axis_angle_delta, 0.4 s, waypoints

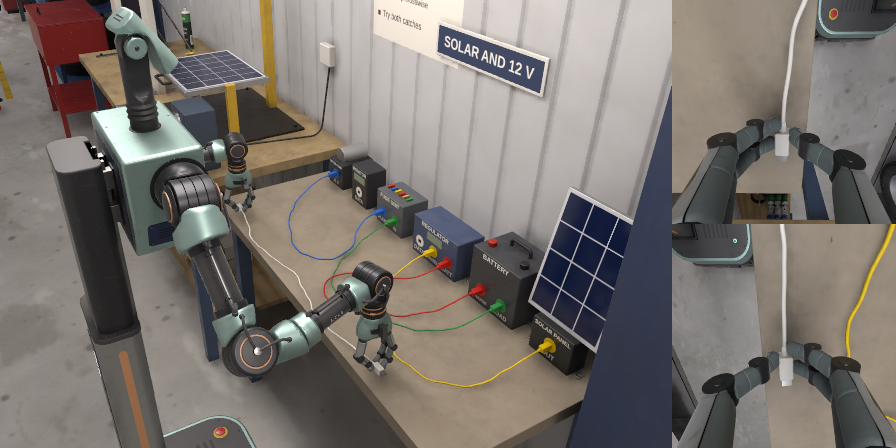R 402 -423 901, 0 -9 -100, 100 5 0, 8, tips 0 -12 144, 12 10 146, -12 15 146. L 402 433 903, 1 9 -100, -100 5 0, 8, tips 0 12 144, 12 -10 145, -12 -15 146. Base. Camera -210 -1342 1964, 41 75 -52, 87 -49 -1

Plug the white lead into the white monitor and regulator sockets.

right position: 5.4 1.5 5.0; rotation: 0.03 -0.03 1.00 13.9; gripper: 0.0; thumb: 0.0 2.3 -1.3; index: 0.0 -1.9 -0.9; middle: 0.0 -1.9 -0.9
left position: 4.9 -1.6 5.0; rotation: -0.03 0.01 -1.00 13.9; gripper: 0.0; thumb: 0.0 -2.4 -1.3; index: 0.0 1.9 -0.8; middle: 0.0 1.9 -0.8
base: 0.0 0.0 0.0
